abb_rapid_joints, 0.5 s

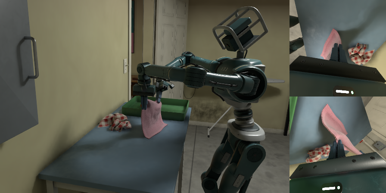R joints 105 46 -114 105 -60 42 5, 475 -81 153, 11 62 -78, -65 64 42, 3. L joints 102 31 -99 77 -75 86 -54, 544 154 181, -1 -10 -99, 99 -16 1, 2. Torso joints 460. Base. Camera 459 1408 561, 6 -97 -25, -100 -7 2
T_ROB_R: MoveAbsJ [105.5,45.8,-113.6,104.9,-59.8,41.7,5.0], vmax, fine, tool0;
T_ROB_R: g_MoveTo 2.6;
T_ROB_L: MoveAbsJ [101.6,31.4,-99.0,77.2,-75.3,85.7,-54.4], vmax, fine, tool0;
T_ROB_L: g_MoveTo 2.5;
Set_torso [460.4];
Set_base [0.0,0.0,0.0];

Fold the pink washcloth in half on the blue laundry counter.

T_ROB_R: MoveAbsJ [113.3,54.5,-110.7,123.3,-63.8,40.8,-0.6], vmax, fine, tool0;
T_ROB_R: g_MoveTo 2.5;
T_ROB_L: MoveAbsJ [110.4,43.1,-95.0,98.9,-69.9,92.2,-43.0], vmax, fine, tool0;
T_ROB_L: g_MoveTo 0.0;
